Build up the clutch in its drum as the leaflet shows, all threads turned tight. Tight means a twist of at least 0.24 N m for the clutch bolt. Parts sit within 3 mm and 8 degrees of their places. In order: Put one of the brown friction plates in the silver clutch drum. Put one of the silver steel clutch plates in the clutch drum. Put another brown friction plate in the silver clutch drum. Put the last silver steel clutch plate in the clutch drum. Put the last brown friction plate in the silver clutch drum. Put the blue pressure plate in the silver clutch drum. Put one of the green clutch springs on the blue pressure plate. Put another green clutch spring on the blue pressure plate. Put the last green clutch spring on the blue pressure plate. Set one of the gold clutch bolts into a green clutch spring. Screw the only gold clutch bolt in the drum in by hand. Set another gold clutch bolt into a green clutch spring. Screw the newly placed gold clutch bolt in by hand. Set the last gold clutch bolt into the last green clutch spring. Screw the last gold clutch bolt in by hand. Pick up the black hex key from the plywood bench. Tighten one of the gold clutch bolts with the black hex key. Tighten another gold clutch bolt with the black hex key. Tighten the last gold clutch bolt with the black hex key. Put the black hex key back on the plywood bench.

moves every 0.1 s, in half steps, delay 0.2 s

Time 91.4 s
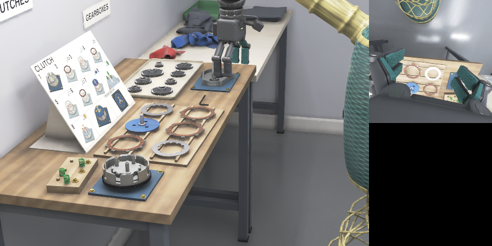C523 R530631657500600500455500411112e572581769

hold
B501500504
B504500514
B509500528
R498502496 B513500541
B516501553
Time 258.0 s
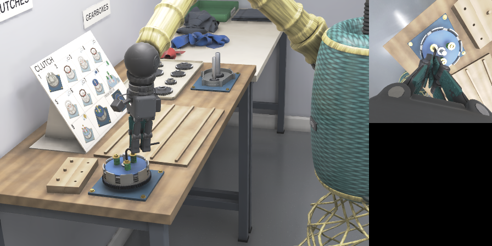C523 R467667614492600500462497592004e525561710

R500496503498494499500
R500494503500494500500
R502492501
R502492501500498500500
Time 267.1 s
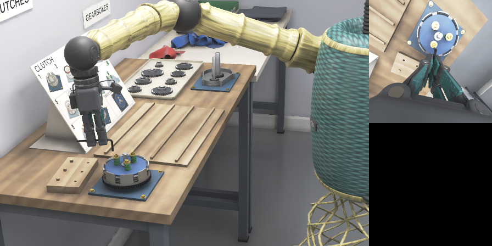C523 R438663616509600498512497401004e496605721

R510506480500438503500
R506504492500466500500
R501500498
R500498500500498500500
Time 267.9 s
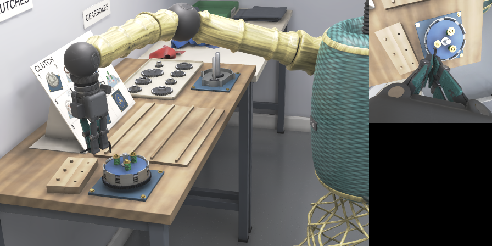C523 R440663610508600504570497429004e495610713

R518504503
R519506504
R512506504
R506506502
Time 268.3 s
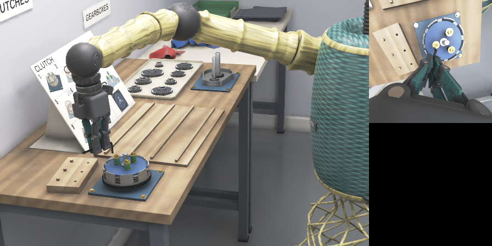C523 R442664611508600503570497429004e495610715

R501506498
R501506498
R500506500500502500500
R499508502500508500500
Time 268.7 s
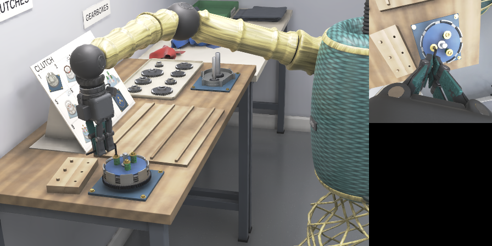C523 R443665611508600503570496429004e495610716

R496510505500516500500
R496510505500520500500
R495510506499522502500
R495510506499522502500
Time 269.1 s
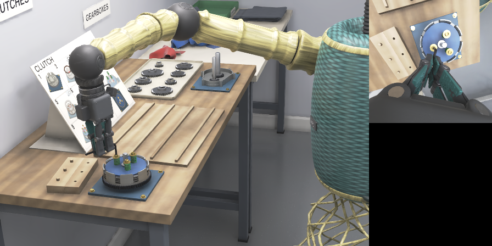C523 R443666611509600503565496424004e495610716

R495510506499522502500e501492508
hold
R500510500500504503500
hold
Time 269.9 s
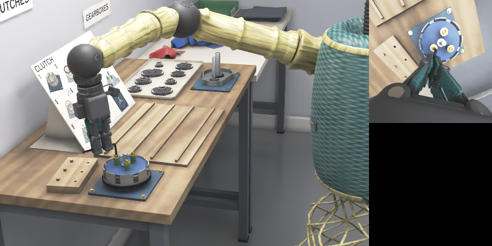C523 R442666613509600502551497414004e495608718

R496508512499532502500
R495508514500534500500
R494508511500532500500
R496506509500532503500
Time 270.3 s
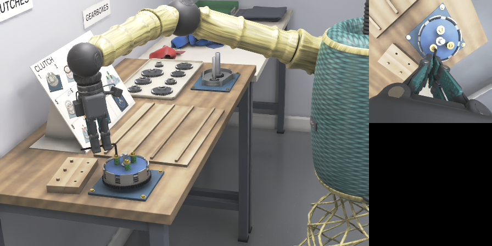C523 R441666615509600499530496405004e495607721

R497506508500532503500
R498506509500532503500
R501506513499534502500
R501506513499534502500
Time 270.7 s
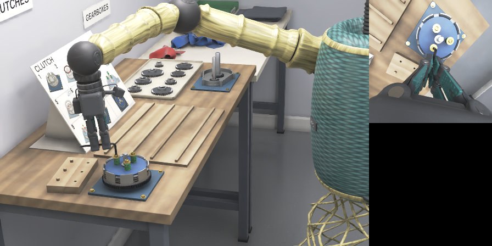C523 R440666617509600497507496400004e495606723

R500506510502532501500
R502506511502532501500
R503506510502532501500
R503506510502534501500
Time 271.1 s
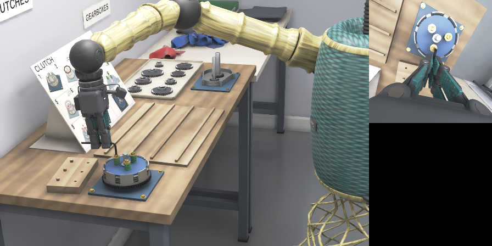C523 R441666620508600494482496402004e496604727

R503506510502532501500
R504506508502532501500
R504506511500534500500
R504506511500534500500
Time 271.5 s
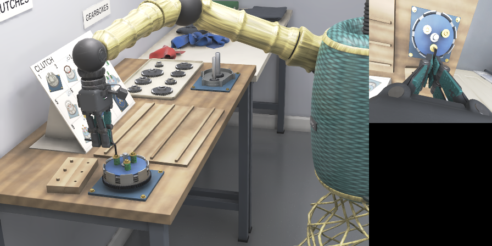C523 R441666622506600493459496409004e497602731

R506506509502532501500e509480512
R505508506502528501500e510480507
R504508505502524501500
R503508502502514501500
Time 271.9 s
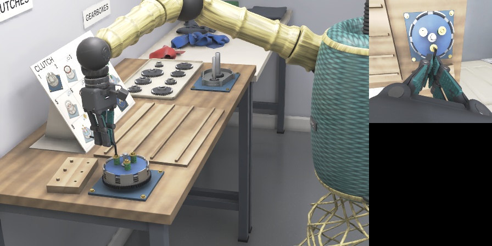C523 R443666624505599491438496422004e498598734

hold
hold
R498504499502498501500
R498500499
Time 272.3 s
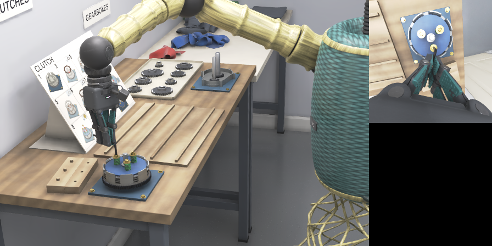C523 R443666625504600491430496429004e499596735

R498496499502498501500
R500492497502494501500
R493488492500476500500
R489490484500452500500
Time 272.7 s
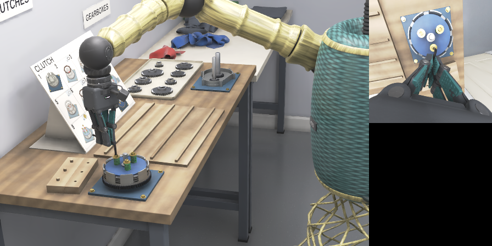C523 R443666625504600492431496428004e500596734

R485494474500428500500
R485496467502412501500
R488496462502406501500
R495496459502404501500
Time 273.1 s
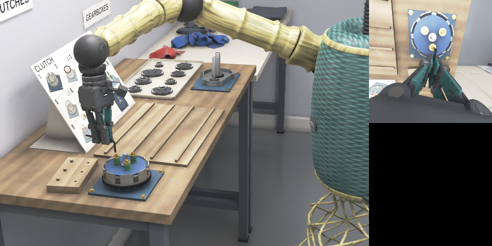C523 R441663621506600493459496409004e498600730

R501498461500404500500
R506502465500408500500
R509504472500420500500
R508506479502438501500e502506474
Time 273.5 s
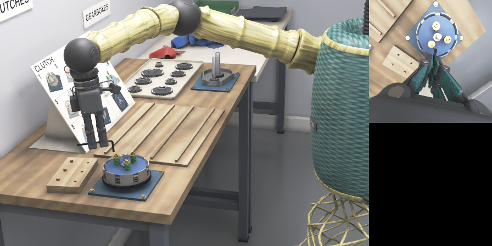C523 R439663613509600499529496405004e495607718

R507502490499466502500e499498487
R504498498499490502500
hold
R500500500500500500500
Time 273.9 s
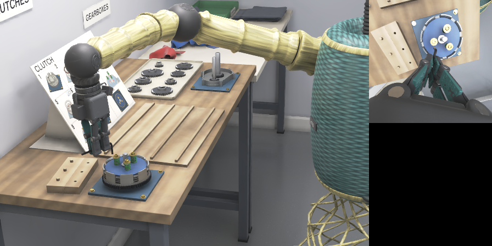C523 R441664608509600503568497427004e495609712

hold
R505502506498500499500
R509504514
R509506514498500499500
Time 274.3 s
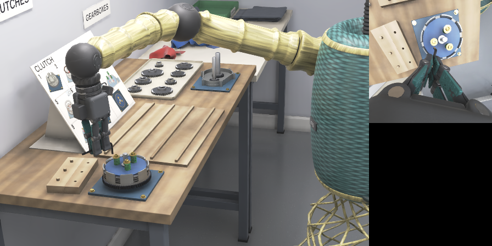C523 R441664608508600503570497428004e495609712

R507506508
R503506502
R502506501
R500506500
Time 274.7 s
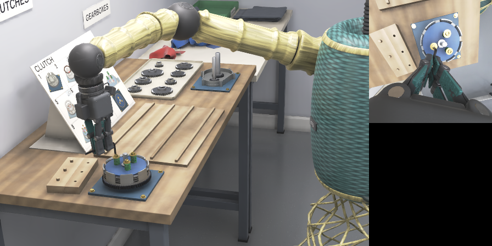C523 R443665611509600502570495428004e495610716

R500508500500502500500
R500508500500508500500
R499508502499514502500
R495508504497520500500
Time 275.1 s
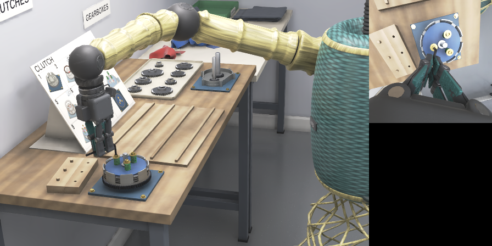C523 R443666611509600502569495428004e495610716

R496508505497524500500
R496506505499524502500
R496504505499522502500
R498504503500514500500
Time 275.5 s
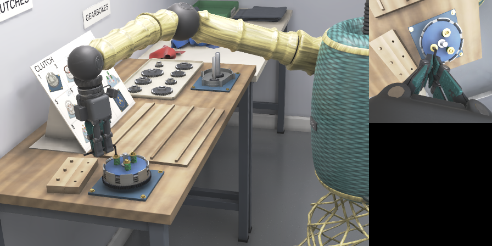C523 R442667612510600501559495419004e494610718

hold
hold
R494504511499544502500
R491504526499586502500
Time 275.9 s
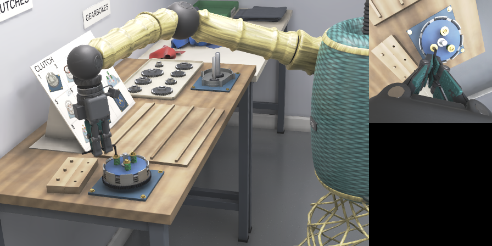C523 R442667613510600500550495414004e495610719

R494504535497602500500
R500504534500602500500e513464547
R506504532501598498500
R513502529501598498500
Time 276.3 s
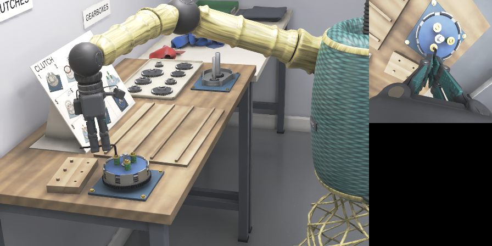C523 R440667618507600495502494400004e495607726

R518502526501598498500
R523502522501598498500
R527502517501600498500
R531502513500598497500e531440508
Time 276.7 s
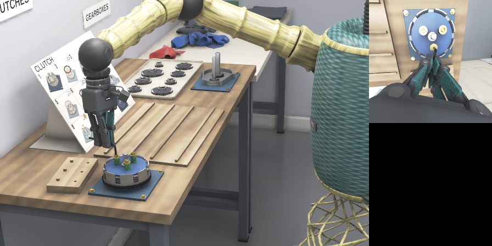C523 R443667624502600491435494424004e499598735

R536504512499594494500
R500498500503470500500
hold
hold
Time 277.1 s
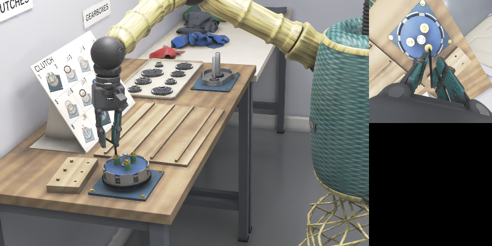C523 R445666625494599491402492479026e505586736

hold
R501498506500510497500
R498498506498498496500
R493498502500474493500
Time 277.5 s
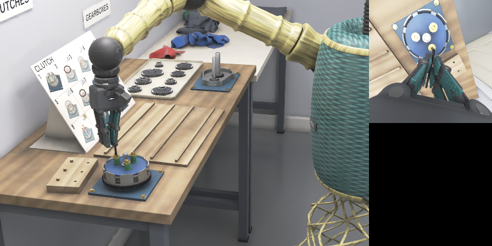C523 R445666625496600492414493449008e502591737

R490498500502468491500
R490498503499482494500
R495494504
R496492502502498501500
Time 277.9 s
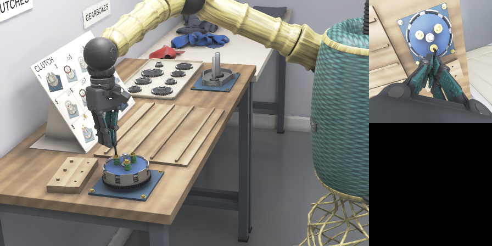C523 R444667625502600492425496434004e500596736

R494490501502496501500
R496488502
hold
R500496500
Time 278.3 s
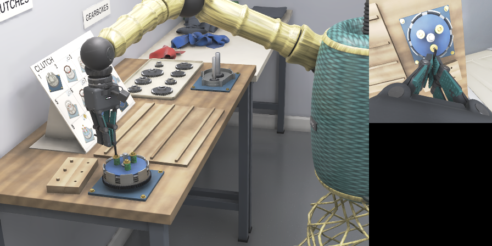C523 R443666625503600492427497432004e499596735

R500498497
hold
hold
R505494494500474503500
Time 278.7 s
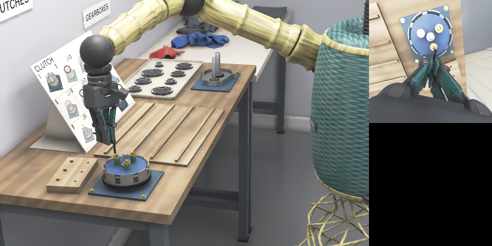C523 R443665625503600491427496432004e500596735

R506490485500446503500
R511490476502422501500
R516494472500408500500
R525498466500400500500
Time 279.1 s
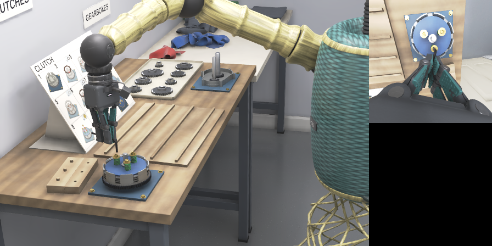C523 R444664624503600492442495419004e499597734

R529498467500402500500
R530502470500416500500
R525504476500436500500
R516504489500464500500
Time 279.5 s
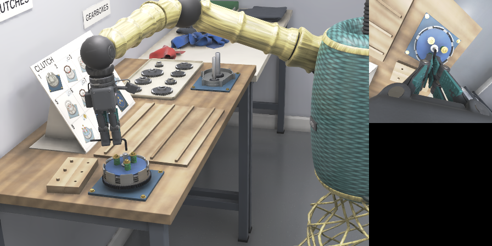C523 R449663617508600496510495401004e496604728

R505500496500488500500
R502498497500498500500
hold
R501500498
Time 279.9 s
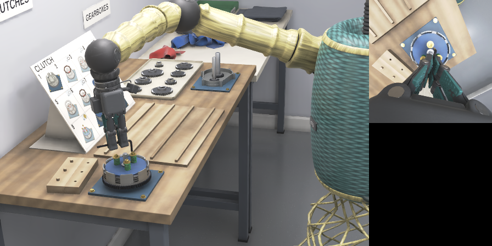C523 R452663614509600499540495408004e495606726

hold
R501502506
R499504514
R500506517
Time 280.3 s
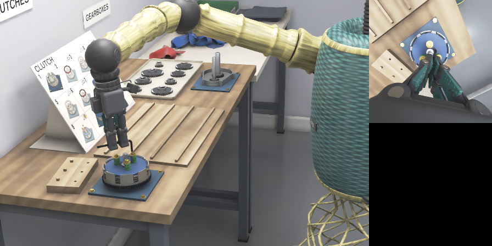C523 R452663614509600499540495408004e495606725

R499506514
R501506508
R502506501
R501506498
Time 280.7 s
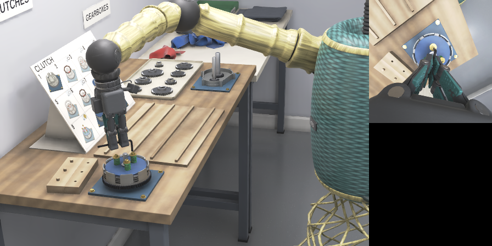C523 R452665617509600499540495408004e495606728

R501506498
R500506500500504500500
R498506503500512500500
R498508506499518502500
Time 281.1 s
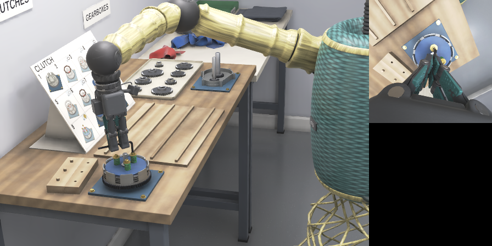C523 R452666617509600499540495408004e495607729

R498506506499520502500
R498504509500522500500
R500504507500524500500
R498504506502518501500
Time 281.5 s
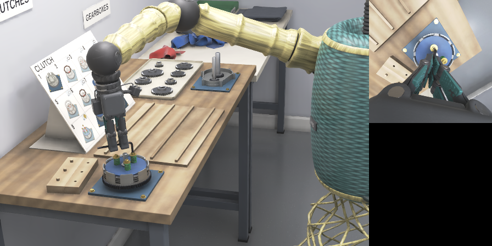C523 R452666618508600497531495405004e495607730

R500504503502508501500
hold
hold
R499502514499544502500e509480522
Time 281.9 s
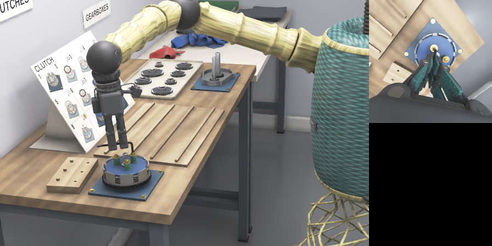C523 R452667619508600497517495402004e496606732

R501504528499586502500e516464539
R507502535499600502500e520460544
R513502529501600498500e521458535
R518502526501598498500e526452529
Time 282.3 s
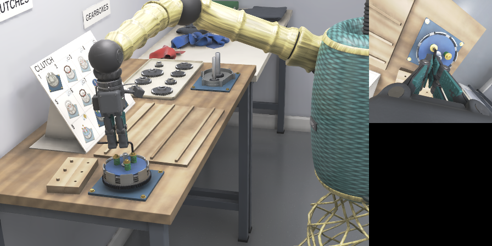C523 R452667622506600494485495401004e497602736

R522502524500598500500
R527502520500598500500
R529502514501596498500
R531500508501596498500
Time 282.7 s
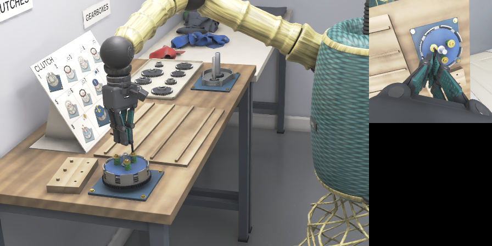C523 R455667628500600491422494438004e503592743

R530500503501594498500e535438479
R528500499500586497500e535442473
R524500495500570497500
R519500494500558497500
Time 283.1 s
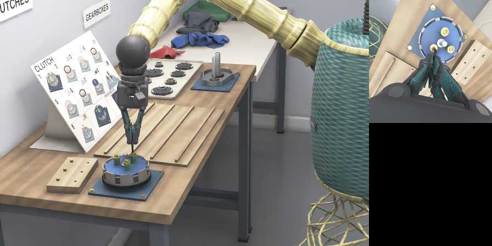C523 R462667630494600493400494505004e510579742

R516500495498548499500
R515500493498546499500
R513500492498544499500
R510500493498538499500
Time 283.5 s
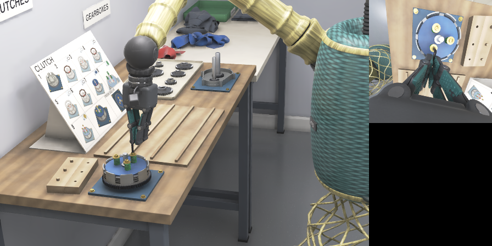C523 R465667629492600496412495547004e515571737

R508500496497526500500
R507500498497520500500
R508500496499520502500
R506500495500520500500
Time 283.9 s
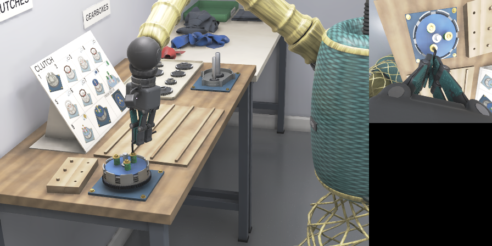C523 R467667628492600498425495566004e518567733

R506500495500520500500
R505500496497518500500
R506500495497520500500
R506500495497520500500
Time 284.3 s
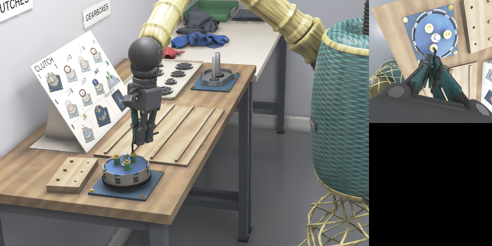C523 R468667627492600500433495574004e519565730

R508500493499520502500
R506500495499520502500e515484483
R506500495497520500500
R506500495497520500500
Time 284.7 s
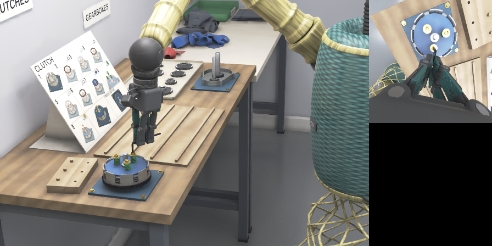C523 R468667627492600500441495580004e520564728

R506500492499520502500
R506500492499520502500
R505500494499520502500
R506500495498520503500
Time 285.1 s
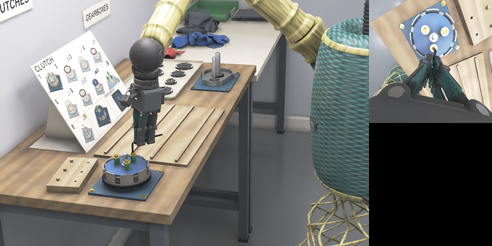C523 R469667626492600501449495586004e522562725

R506500492498522503500
R506500492497522500500
R505500494497522500500
R506500492499520502500
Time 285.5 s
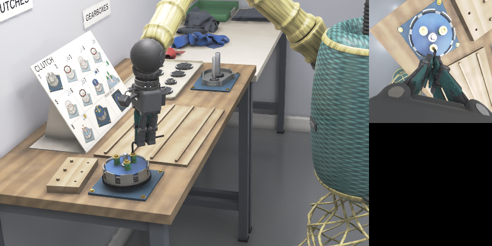C523 R469667625492600502458494591004e523561723

R504500491499522502500
R506500492499522502500
R506500492498522503500
R506500492498522503500
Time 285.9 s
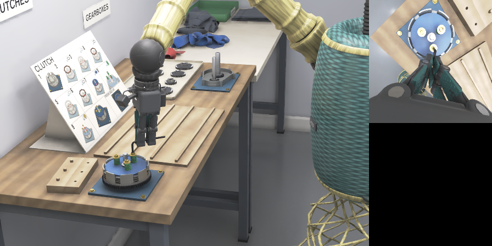C523 R470667624493600503468495594004e524561721

R504500491499522502500
R504500491499522502500
R504500491498522503500
R504500491498522503500
